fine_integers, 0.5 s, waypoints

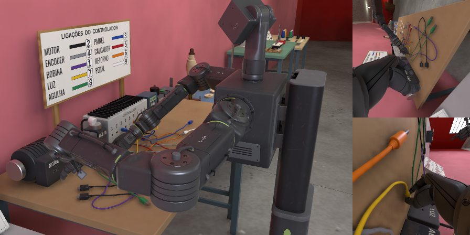R 587 -65 12, 70 11 -70, -14 99 2, 1, tips 12 31 104, 14 51 106, 6 37 53, -8 36 47, -18 35 43. L 452 369 171, 57 -5 -82, 9 100 0, 18, tips 13 -18 105, 13 -60 105, 5 -37 62, -8 -34 55, -18 -32 50. Base. Camera -155 1098 652, 36 -87 -33, -92 -39 2
58681,-6513,1172,-1509,23479,882,51,1221,3097,10379,1418,5074,10576,593,3741,5278,-824,3575,4744,-1820,3487,4292,45167,36886,17112,1137,25319,-349,1774,1287,-1804,10484,1294,-6005,10529,540,-3671,6230,-821,-3363,5511,-1774,-3234,4953,0,0,0

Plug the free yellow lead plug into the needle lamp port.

58654,-6478,1001,-1618,23500,912,597,1261,2670,10400,1288,5455,10508,586,3749,5349,-830,3584,4730,-1797,3489,4283,45187,36862,17114,1138,25321,-348,1769,1292,-1803,10488,1317,-5985,10571,511,-3613,6253,-827,-3361,5517,-1711,-3251,4905,-1,4,1
